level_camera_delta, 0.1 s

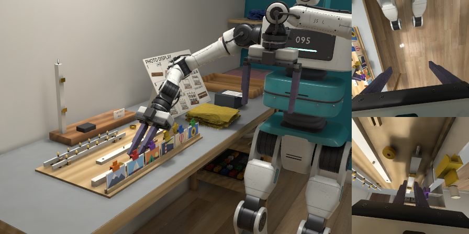R -119 525 1183, -41 70 -58, 82 0 -58, 24. L 276 311 1082, 0 100 0, 85 0 -53, 128. Base. Camera 574, 1 31 95, 100 -3 0

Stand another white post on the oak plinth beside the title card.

R492513489500500500500 L500500500 B500500500
